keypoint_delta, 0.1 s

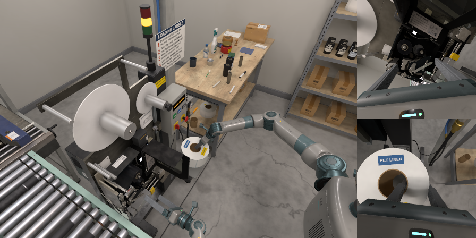R 151 1219 1011, -34 91 26, 62 1 78, 65. L -123 1025 503, -79 7 60, 39 82 42, 128. Base. Camera 2043, 0 69 73, 100 0 0

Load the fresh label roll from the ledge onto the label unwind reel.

R543472468467471519454482505 L501499499501499499501499499 B500500500
